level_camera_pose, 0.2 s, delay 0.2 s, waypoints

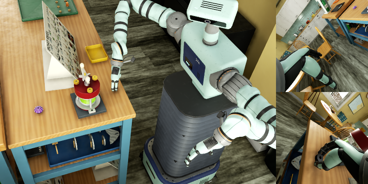R -26 1175 1135, 1 100 0, -22 0 -97, 24, tips 13 22 104, 20 57 105, 6 59 105. L 288 940 582, 0 100 0, 91 0 40, 81, tips 13 10 103, 18 -89 104, 3 -90 105. Base. Camera 1188, 6 73 68, 100 -8 0
R493794534501600500478500403024t500500500i500500500m500500500 L572735396500600500591500540081t500500500i500500500m500500500 B500500500

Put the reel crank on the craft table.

R493784534501600500478500403031t500496500i500504500m499501500
